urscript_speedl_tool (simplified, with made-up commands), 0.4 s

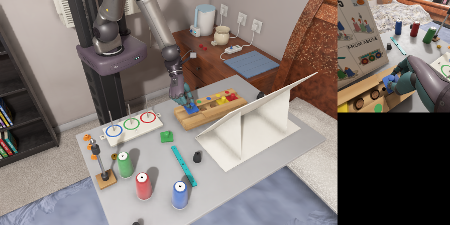R 87 667 764, 54 83 -12, -35 9 -93, 6, tips 15 31 124, 16 60 125, 7 45 63, -10 43 56, -22 41 51. Base. Camera 754, -1 68 73, 100 1 0

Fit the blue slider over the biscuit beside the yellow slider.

speedl(in_tool([-0.005, -0.003, 0.011, 0.01, 0.00, -0.01]), a=5)
rq_move(255)
set_thumb([0.000, 0.000, 0.000])
set_index([0.000, 0.000, 0.000])
set_middle([0.000, 0.000, 0.000])
set_ring([0.000, 0.000, 0.000])
set_little([0.000, 0.000, 0.000])
set_base([0.000, 0.000, 0.000])
